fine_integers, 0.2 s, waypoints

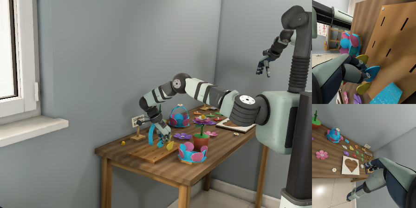R 535 -171 391, 0 0 -100, 100 0 0, 81, tips 13 -10 103, 18 89 104, 3 90 105, -11 90 102. L 509 387 52, 41 -16 -90, 75 62 23, 1, tips 12 -31 105, 20 -45 106, 5 -45 105, -8 -34 55. Base. Camera -1032 910 653, 93 -29 -24, -28 -96 5
53496,-17087,39064,-22211,-22210,39,8060,1252,-1034,10329,1775,8897,10428,330,8962,10529,-1055,8989,10218,50877,38670,5203,11969,24006,564,118,1237,-3112,10468,2034,-4459,10614,500,-4520,10523,-845,-3403,5534,0,0,0

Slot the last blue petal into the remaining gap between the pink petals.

53474,-17150,39068,-22207,-22207,17,8060,1251,-1032,10330,1776,8897,10428,329,8961,10529,-1056,8988,10219,50925,38602,7151,11975,23997,567,0,1285,-3611,10267,1985,-4259,10543,501,-4422,10377,-845,-3351,5450,-16,-6,2
